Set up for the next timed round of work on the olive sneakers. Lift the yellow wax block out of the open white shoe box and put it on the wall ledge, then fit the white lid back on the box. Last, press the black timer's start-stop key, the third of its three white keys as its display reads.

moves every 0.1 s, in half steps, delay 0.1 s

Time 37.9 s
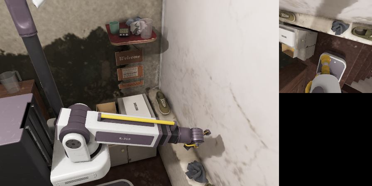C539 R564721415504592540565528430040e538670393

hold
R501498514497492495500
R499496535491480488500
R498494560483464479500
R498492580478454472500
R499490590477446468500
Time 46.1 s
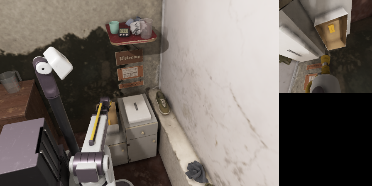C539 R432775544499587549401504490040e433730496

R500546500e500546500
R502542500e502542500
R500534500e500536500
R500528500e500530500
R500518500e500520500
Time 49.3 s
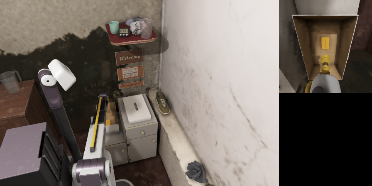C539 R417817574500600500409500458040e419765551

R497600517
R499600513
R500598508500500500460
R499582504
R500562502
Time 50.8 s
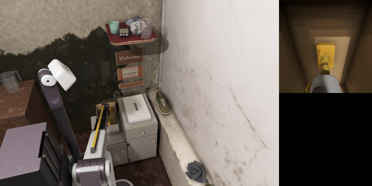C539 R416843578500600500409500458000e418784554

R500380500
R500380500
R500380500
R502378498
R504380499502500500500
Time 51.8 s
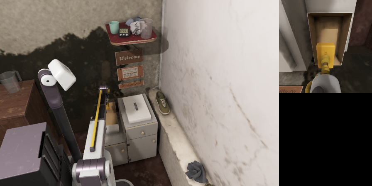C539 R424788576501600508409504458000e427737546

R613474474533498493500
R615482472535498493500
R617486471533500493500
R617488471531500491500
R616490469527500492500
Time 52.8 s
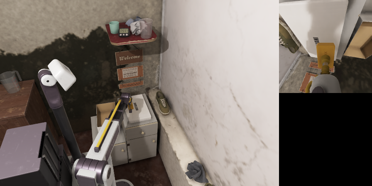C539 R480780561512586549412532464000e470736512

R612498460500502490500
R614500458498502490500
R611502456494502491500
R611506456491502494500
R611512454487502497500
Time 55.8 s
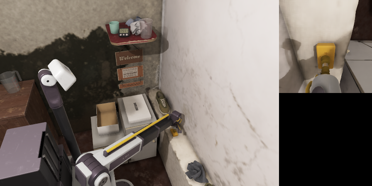C539 R567821522500600500412500453040e550767505

R500486502
R498458502
R491426506504500499500
R478404511507500496500
R457400521512502491500
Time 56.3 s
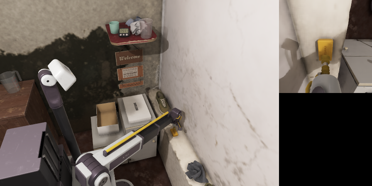C539 R565809523501600503412502453040e548756504

R435408532520502488500
R421420541526500486500
R412428547529500484500
R408434550527500484500
R408436550526500486500
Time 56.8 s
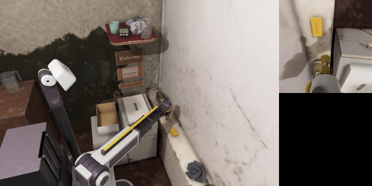C539 R546789533513597522413522456040e525740503

R407444552520500490500
R403448553513500493500
R399456556504500497500
R399464556495500503500
R396472559486500509500
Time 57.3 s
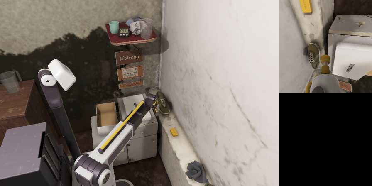C539 R520776548517594529414528457040e502731510

R393478557479500515500
R393484557471500518500
R393488557467500519500
R405490553469500519500
R423492543475500516500
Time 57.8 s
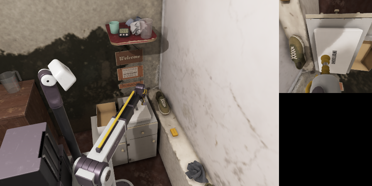C539 R496773560505600507412507454040e486725533

R450494527484500510500
hold
hold
R500500500
hold
R498502502
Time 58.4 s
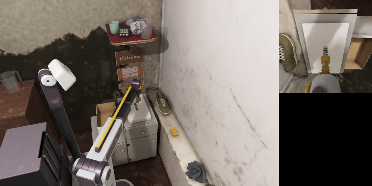C539 R490772564500600500411500454040e483724540

R495518517
R491536535
R487560554
R485574563
R485584564500500502500
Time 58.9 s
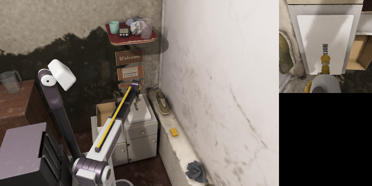C539 R488783573500600500411500454040e481733549

R486586558500500502460
R490576539
R494560522
R497542507
R498528502
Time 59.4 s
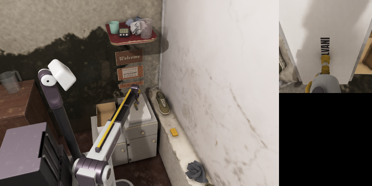C539 R485800582500600500411500453000e480748558

R500520500
R502514500
R502508500
hold
hold
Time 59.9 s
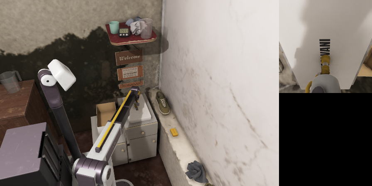C539 R485802582500600500411500454000e480751558

R500476498
R494450499
R471430500
R444434504
R415458504500502500500
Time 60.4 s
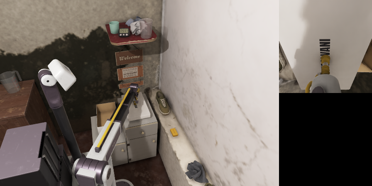C539 R478790582500600500411500454000e475741558

R397484505
R389500505500502500500
R387502505500502500500
R387504505
R387504505500502502500
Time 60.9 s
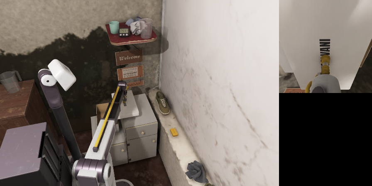C539 R454790583500600500411500455000e452740558

R389504505500502502500
R387502505500504502500
R387502505
R389506505500502500500
R401526505500502500500
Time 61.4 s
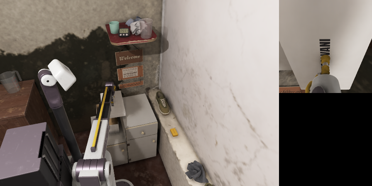C539 R426791584500600500410500457000e428741560

R413550504
R444580504
R474596501
R496588501
R500566500
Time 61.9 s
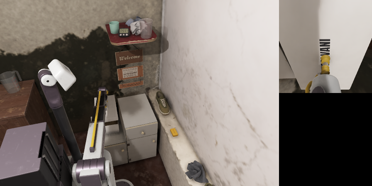C539 R414811585500600500409500458000e417756561

R500546500
R500532500
hold
hold
hold
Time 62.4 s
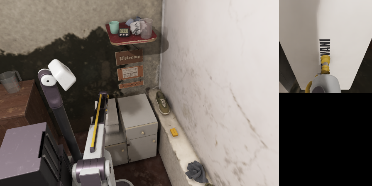C539 R414816585499600500409500458000e417763561

R500500500
hold
R500502500
R502504500
R502508500500502500500
R502510500
R500512500
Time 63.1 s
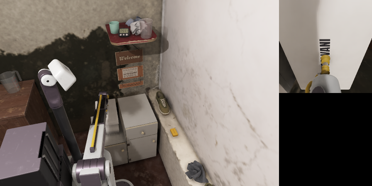C539 R414818585499600500409500459000e417764561

R500512500
R500514500
R500514500
R500512500
R500512500
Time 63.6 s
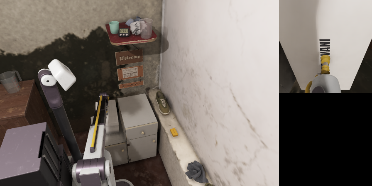C539 R414821585499600500409500459000e417767561

R500512500
R500512500
R500512500
R500512500
R500512500
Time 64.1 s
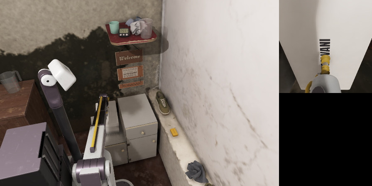C539 R414824585499600500409500459000e417770561

R500512500
R500512500
R500512500
R500512500
R500516500
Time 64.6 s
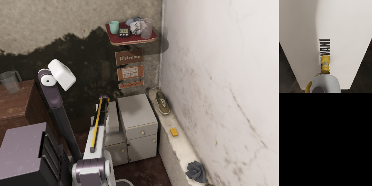C539 R414826585500600500409500459000e417772561

R500500500
hold
hold
hold
hold
hold
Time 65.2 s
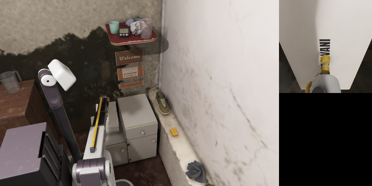C539 R414826585500600500409500459000e417772561

R500498500500500500530
hold
hold
hold
hold
hold
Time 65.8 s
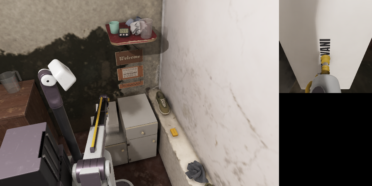C539 R414826585500600500409500459040e417772561

R500490500
R500464500
R502432498
R501404496502504502500
R502386491505506503500
R503380487507510503500
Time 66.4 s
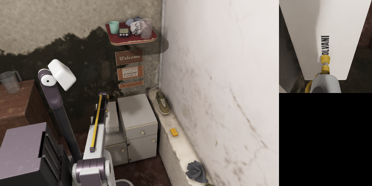C539 R414812585499600501408500460040e417756559

R506380480509514504500
R508380478511518506500
R507380476511520506500
R505382476511520506500
R505380474511520506500
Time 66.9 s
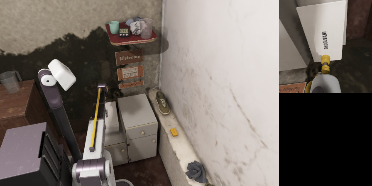C539 R416783580496599510404499473040e420731549

R507380474512520508500
R507382474512520508500
R507382476513518505500
R507380476513518505500
R507380476511520506500
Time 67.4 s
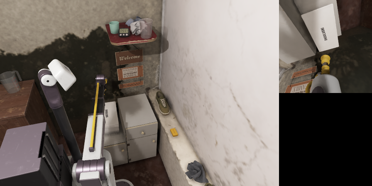C539 R418750573493597522401495490040e423706538

R507382476512520508500
R507382476512520508500
R507382476511520506500
R507380476511520506500
R507380474513520505500
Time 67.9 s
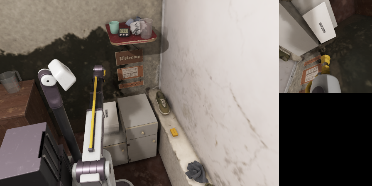C539 R419724568492594532401490505040e425683528

R509382474513520505500
R507382476511520506500
R507382476512518508500
R507382476512518508500
R507382476511520506500
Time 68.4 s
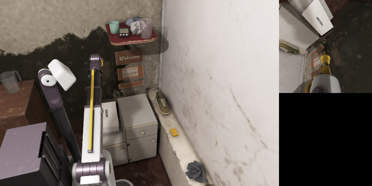C539 R421695562493590543403483519040e426659518

R506390478511518506500
R505410483509514504500
R505438487507510503500
R503470495
R500490498
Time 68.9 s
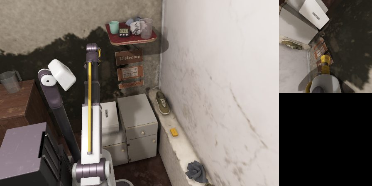C539 R422673557496586550407478530040e426644512

hold
hold
hold
R500498500
R500490500e500488498
R500478500e500478500
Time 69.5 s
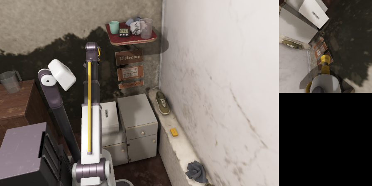C539 R422672557496586550407478530040e426643512

R500466500e500466500
R500458500e500458500
R500450498e500452500
R502444498e502444500
R502444500e500446500
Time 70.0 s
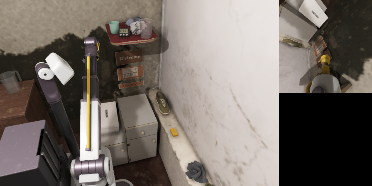C539 R422659557496586550407478530040e426633512

R500456500e500456502
R500460500e500460500
R500458500e500458500
R500454500e500454500
R500452500e502452500
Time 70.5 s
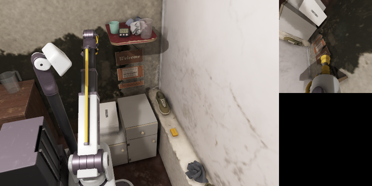C539 R422650557496586550407478530040e426622512

R500454498e500454498
R500458500e500458500
R500458500e500458500
R500458500e500458500
R500458500e500458500
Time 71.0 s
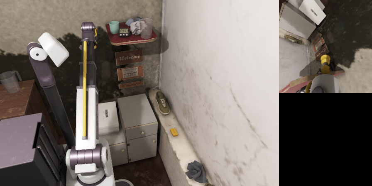C539 R422639557496586550407478530040e426611512

R500456500e500456500
R500456500e500456500
R500454500e500454500
R500454500e500454500
R500454500e500454500
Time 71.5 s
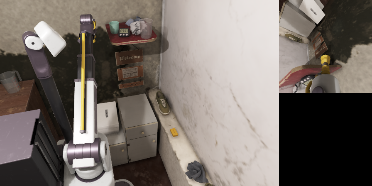C539 R422628557496586550407478530040e426600512

R500454498e502454498
R500460498e500460500
R500460500e500458498
R500456500e502456500
R502458500e500458500
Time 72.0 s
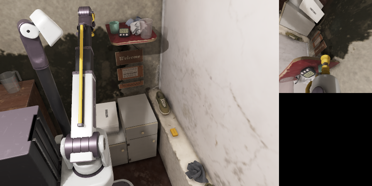C539 R422617557496586550407478530040e426589512

R502460500e500460500
R500462500e500462500
R500468500e500468500
R500478500e500478500
Re502486500
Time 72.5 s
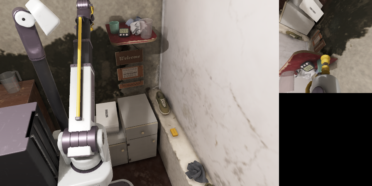C539 R422609557496586550407478530040e426581512

hold
hold
hold
hold
hold
R527498511494508501500
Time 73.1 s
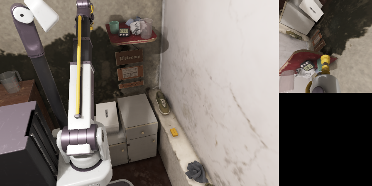C539 R422609557496586550407478530040e426581512

R554500523488516502500
R588504539481524506500
R604510546477528507500
R613514550473532506500
R613520550470532504500
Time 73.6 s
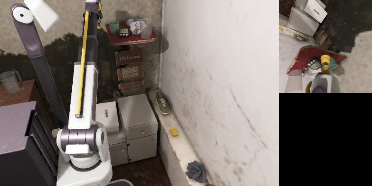C539 R440610565500592539414480548040e441578527

R606526549468530505500
R604530546469528507500
R601538544467528507500
R595540541469526507500
R579536535472522504500
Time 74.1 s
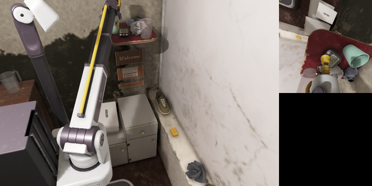C539 R465618576501599512430492571040e463581551

R558526525480516502500
R531512512488510501500
R511504504496504501500
hold
hold
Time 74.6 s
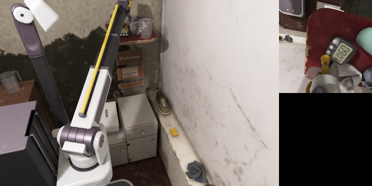C539 R475622581500600500438500578040e471584558

hold
R500518502
R501536504
R501544504
R500536502
